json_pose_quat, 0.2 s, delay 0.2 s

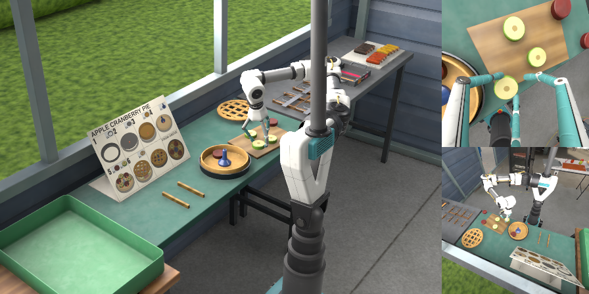R 428 -291 68, 1 -26 -96, -86 -49 13, 54, tips 0 -36 199, 24 14 198, -30 20 199. Base. Camera -766 1474 1355, 53 -66 -53, -78 -63 0
{"arm": {"position": [0.428, -0.291, 0.068], "rotation": [0.114, 0.861, -0.490, 0.070], "gripper": 0.054, "thumb": [0.000, -0.036, 0.199], "index": [0.024, 0.014, 0.198], "middle": [-0.030, 0.020, 0.199]}, "base": [0.000, 0.000, 0.000]}

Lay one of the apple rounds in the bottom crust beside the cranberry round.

{"arm": {"position": [0.474, -0.230, 0.116], "rotation": [0.113, 0.859, -0.494, 0.068], "gripper": 0.039, "thumb": [0.000, -0.030, 0.198], "index": [0.025, 0.015, 0.198], "middle": [-0.025, 0.011, 0.197]}}
